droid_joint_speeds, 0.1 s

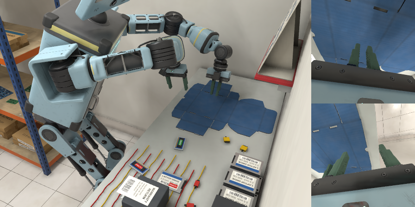R joints 126 -12 -110 87 90 -67 29, 424 146 96, 20 6 -98, -92 34 -17, 76. L joints 114 26 -108 62 115 -71 -80, 609 174 57, -11 -27 -96, 94 -34 -1, 17. Torso joints 420. Base. Camera 477 -1034 806, -11 82 -57, 99 14 -1

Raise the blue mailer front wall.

[0.04, -0.05, -0.13, 0.29, -0.33, 0.09, 0.45, 0.31, -0.18, -0.06, 0.02, -0.12, -0.07, 0.10, -0.06, 1.00, 0.000, 0.000, 0.000, 0.00]
